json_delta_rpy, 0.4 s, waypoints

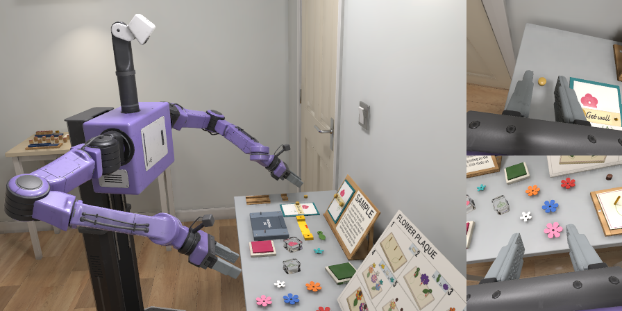R 491 -376 122, 78 24 -57, 30 -95 0, 60. L 603 330 75, 74 21 -64, 28 -96 0, 32. Base. Camera 736 -1295 750, -23 92 -32, 97 23 -5

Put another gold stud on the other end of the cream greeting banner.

{"right": {"position": {"x": 0.0, "y": 0.0, "z": 0.1}}, "left": {"position": {"x": 32.7, "y": 7.6, "z": -53.4}, "rotation": {"roll": 0.0, "pitch": -0.1, "yaw": 0.1}}}
